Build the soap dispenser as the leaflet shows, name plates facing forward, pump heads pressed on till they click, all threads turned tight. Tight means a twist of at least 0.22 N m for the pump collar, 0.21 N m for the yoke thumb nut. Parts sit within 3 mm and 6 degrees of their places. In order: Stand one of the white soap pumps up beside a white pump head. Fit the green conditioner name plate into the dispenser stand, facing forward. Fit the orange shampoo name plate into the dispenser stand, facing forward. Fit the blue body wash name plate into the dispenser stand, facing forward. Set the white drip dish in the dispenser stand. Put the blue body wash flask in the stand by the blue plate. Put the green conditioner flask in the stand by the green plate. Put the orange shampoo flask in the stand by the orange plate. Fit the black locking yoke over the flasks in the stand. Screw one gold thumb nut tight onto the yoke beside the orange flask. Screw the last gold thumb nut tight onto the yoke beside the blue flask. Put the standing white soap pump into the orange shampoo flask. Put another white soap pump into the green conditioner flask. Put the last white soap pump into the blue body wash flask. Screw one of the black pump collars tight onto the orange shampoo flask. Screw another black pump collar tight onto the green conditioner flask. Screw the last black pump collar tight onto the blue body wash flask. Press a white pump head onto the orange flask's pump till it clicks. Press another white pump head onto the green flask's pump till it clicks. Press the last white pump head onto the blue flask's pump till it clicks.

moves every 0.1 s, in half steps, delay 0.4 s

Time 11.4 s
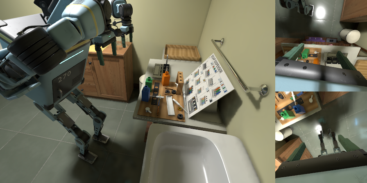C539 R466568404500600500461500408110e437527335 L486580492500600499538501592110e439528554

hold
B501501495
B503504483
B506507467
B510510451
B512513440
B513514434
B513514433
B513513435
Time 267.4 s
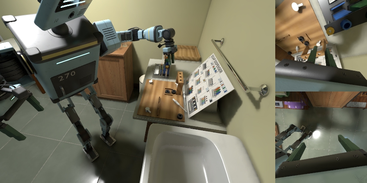C539 R408587321515599501505500400110e330557300 L569616472520594472578502563027e499575533

L487512374483510486500
L487520386486508489500
L491538414488506492500
L493556441491506495500
L497574472494502497500
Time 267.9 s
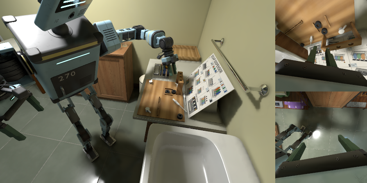C539 R408587321515599501505500400110e331558300 L566618438529585456583500556030e510567524

L500582492
L500580500
L499566501499502501500
L499542501
L500520500500500500500
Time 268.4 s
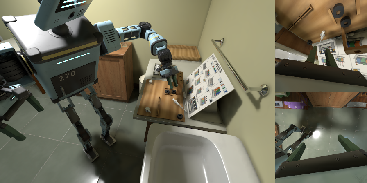C539 R408587321515599501505500400110e331558300 L565632420532580449585499553030e519562514

L500508500
L500502500
hold
hold
hold
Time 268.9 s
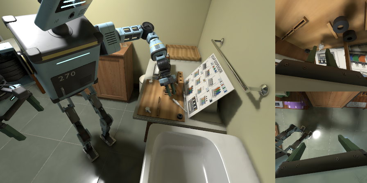C539 R408587321515599501505500400110e331558300 L565644420532580449585500552030e521562510

L503504497
L506510494
L510522487503500500500
L512532481503498500500
L511532480
L510526484e517496461
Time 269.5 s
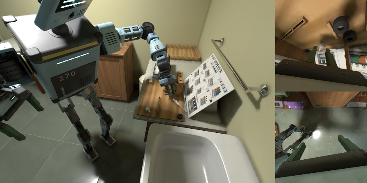C539 R408587321515599501505500400110e331558300 L565645420532580449585499552030e522562508

L507516490e511494474
L504508496e504498490
hold
hold
L500498500500500500477
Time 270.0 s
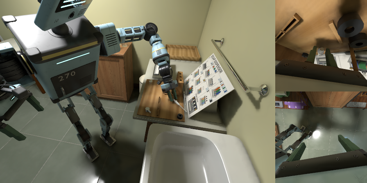C539 R408586321515599501505500400110e330557300 L568652415533580450585499553030e527561499

hold
hold
hold
hold
hold
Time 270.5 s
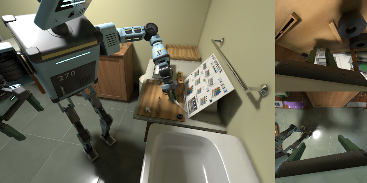C539 R408587321515599501505500400110e330557301 L569652415533580450585499553014e527561498

L500498500
L500492500500500500504
L500474500
L500454500
L503428500
L503404500e480486541
L503390500501500499500
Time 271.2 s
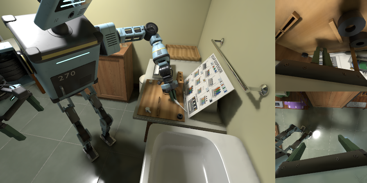C539 R408587321515599501505500400110e330557301 L569650415533580450585499553011e526560500

L501384501
L503390511504500501500
L503402528510500504500
L504430559521502509500
L505454588533504515500
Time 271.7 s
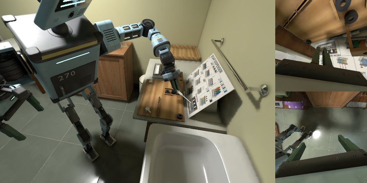C539 R408587321515599501505500400110e330557301 L569624416533580450585498553011e521556510

L505470610541504517500
L506476624546506519500
L506480630549506521500
L506480630549504521500
L506478630549504521500
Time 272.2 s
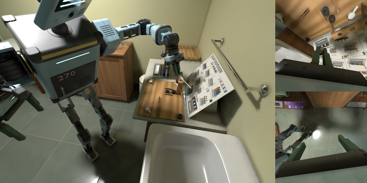C539 R408587321515599501505500400110e330557301 L569606434522592468587496549011e517557516

L506476633549504521500
L507474631550506520500
L506474624546506519500
L506482586533502512500
L504492551521500507500
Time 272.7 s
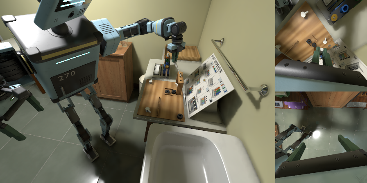C539 R408587321515599501505500400110e330557301 L569599469501600509591496542011e516557518

L504494534514500505500
Re501500499 L503494528510500504500e494468500
L502494527509500503500e493464502
L501492528510500501500e492470503
L499494527510500504500e499486499
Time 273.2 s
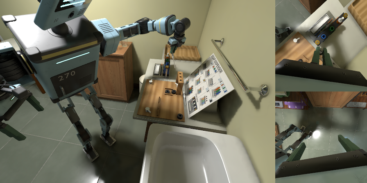C539 R408587321515599501505500400110e330557301 L569595489489593534593497538011e516556517

L501492525510502504500e499486499
L501496525510502504500e499486499
L502494527510502504500e500486497
L503486555519502509500e496470496
L502478593534504516500e494442486
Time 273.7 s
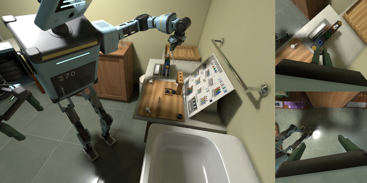C539 R408586321515599501505500400110e331558300 L570594496487590542593497536011e515549518

L502480602536506518500e494430478
L503492583530506515500e495440473
L503508552520504508500e502462474
L502520524510502504500e505480480
L500520506e505488486
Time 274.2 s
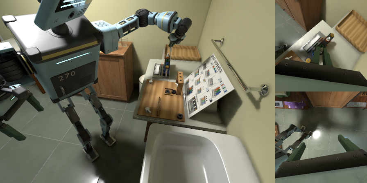C539 R408587321515599501505500400110e331558300 L570590514480577561594499533011e513538515

L500512500e503490489
Le501492493
L499502499
hold
L500502500
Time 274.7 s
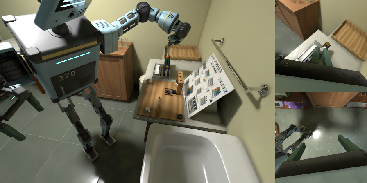C539 R408587321515599501505500400110e331558300 L571593521478570568595500531011e514531510

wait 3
L500502500
L501506499
L503508497
L501508496
L501510496
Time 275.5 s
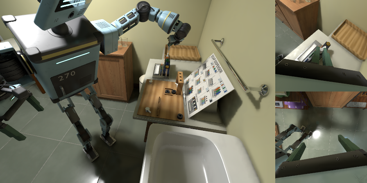C539 R408587321515599501505500400110e331558300 L570593521478570568595500531011e514531510

L501512499
L500510500
L500508500
hold
hold
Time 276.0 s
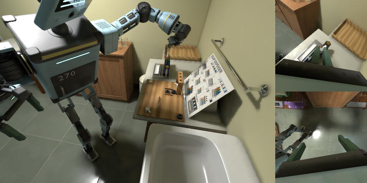C539 R408587321515599501505500400110e331558300 L571596520478570568595500531011e515533509

L500500500
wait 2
L500504500
L500512500
L500528500
L500546500
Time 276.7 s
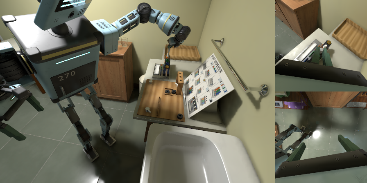C539 R408587321515599501505500400110e331558300 L571597520478570568595500531011e515533509

L500556500
L500556500
L500544500
L500526500
L501512499
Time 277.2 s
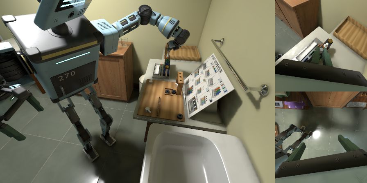C539 R408587321515599501505500400110e331558300 L571606520478570568595500531011e517538509

hold
hold
hold
hold
hold
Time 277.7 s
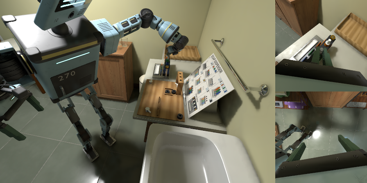C539 R408587321515599501505500400110e331558300 L571613520478570568595500531011e519541509

L500502503
L502504504
L502506504
L500508503
L499510501
L500510500
L500512500
L501516501
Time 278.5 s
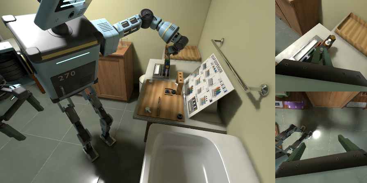C539 R408587321515599501505500400110e331558300 L571614521478570568595500531011e519542509

L501502501
hold
L500502503
hold
hold
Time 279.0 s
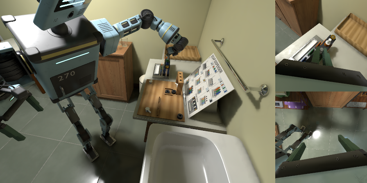C539 R408587320515599501505500400110e330558300 L571615521478569569595500531011e519542508

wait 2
L500500503
L500498503
L500498500
hold
L500502500
L500504500
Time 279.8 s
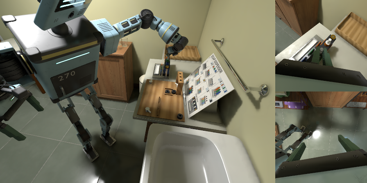C539 R408587321515599501505500400110e331558300 L571615521478570568595500531011e519542509

L500506500
L500508500
L501512501
L500516503
L500502500
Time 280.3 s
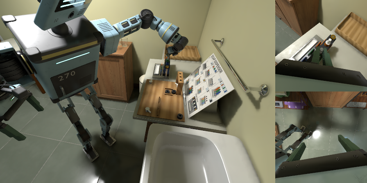C539 R408587321515599501505500400110e331558300 L571615521478569568595500531011e519542509

hold
hold
hold
hold
hold
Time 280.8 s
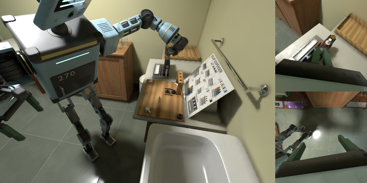C539 R408587321515599501505500400110e331558300 L571615521478569569595500531011e519542509

L500504503
L500506503
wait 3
L499504501
L499500501
L500498500
L500498500
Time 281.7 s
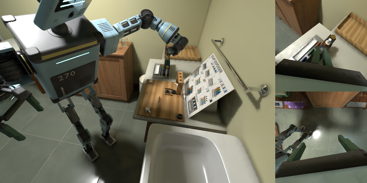C539 R408587321515599501505500400110e331558300 L571615521478569568595500531011e519542509

L500500500
L500502500
L500504500
L500506500
L500510500
L500512500
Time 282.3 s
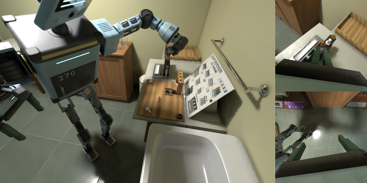C539 R408587321515599501505500400110e331558300 L571615521478570568595500531011e519542509

L501502501500500500500
L501502501497500500500
hold
hold
hold
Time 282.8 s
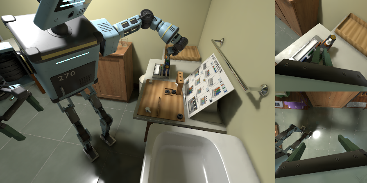C539 R408587321515599501505500400110e331558300 L571615521478569569595499531011e519542508

L500502500
hold
L499504501
L499506501
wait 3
L500504500
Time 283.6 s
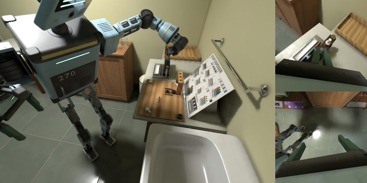C539 R408587321515599501505500400110e331558300 L571615521478569569595499531011e519542509

L500500500
L500498500
hold
L500500497
L500502497
L500504500
L500506500
L500506500
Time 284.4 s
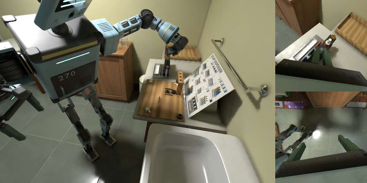C539 R408587321515599501505500400110e331558300 L571615521478570568595500531011e519542509

L500506500
L500508500
L500510500
L500512500
L500512500
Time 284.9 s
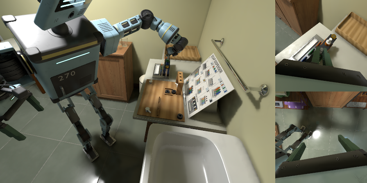C539 R408587321515599501505500400110e331558300 L571616520478570568595500531011e519543509

L500510500
L500510500
L500512500
L500512500
L500510500
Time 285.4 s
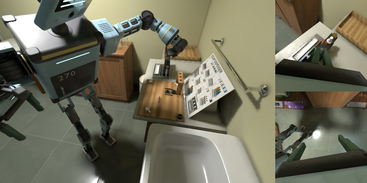C539 R408587321515599501505500400110e331558300 L571619521478570568595500531011e520544508

L501508499
L500508500497500500500
L500508500
hold
L501502501500500500500
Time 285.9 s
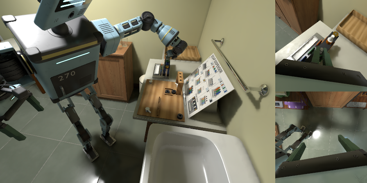C539 R408587321515599501505500400110e331558300 L571621521478569569595500531011e521546507

L500502500
hold
L500502500
hold
hold
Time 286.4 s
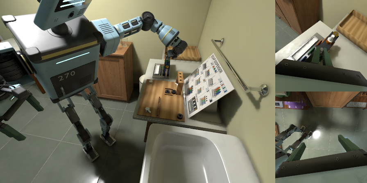C539 R408587321515599501505500400110e331558300 L571621521477569569595500531011e521546507

L500502500499500499513
hold
hold
hold
hold
L500498497
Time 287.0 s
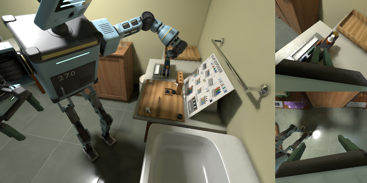C539 R408587321515599501505500400110e331558300 L571621521478570568595500531024e520546508

L503494494
L505486486499498499500
L506478473497496497500
L512476447494488489500
L517482422490480482496
L523492398484472474500
L527500382481466468495
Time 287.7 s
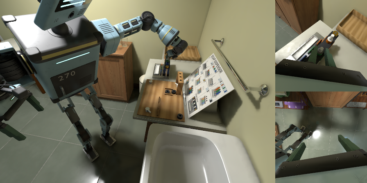C539 R408587321515599501505500400110e331558300 L572619518478570567595499532024e521544506

L528504372479462467500
L528506372479462467500
L530506371478462468500
L528504372478460471496
L528504372477458475500
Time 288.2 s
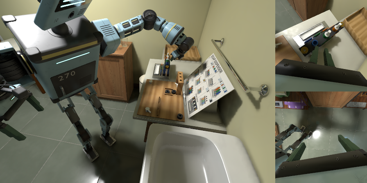C539 R408587321515599501505500400110e331558300 L577616493481583553582484555019e525541495

L528504372475456477500
L528506375474456478500
L527508382475460479497
L523524406480468483500
L517544433487478488500
